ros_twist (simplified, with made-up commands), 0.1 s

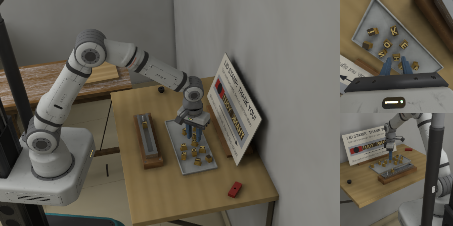R 586 115 49, 0 0 -100, -92 40 0, 28. Camera 725 -1154 1242, -13 75 -64, 99 13 -5

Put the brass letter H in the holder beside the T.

twist: {linear: {x: 0.002, y: 0.000, z: -0.031}, angular: {x: 0.00, y: 0.00, z: 0.00}}
gripper: {position: 0.028}
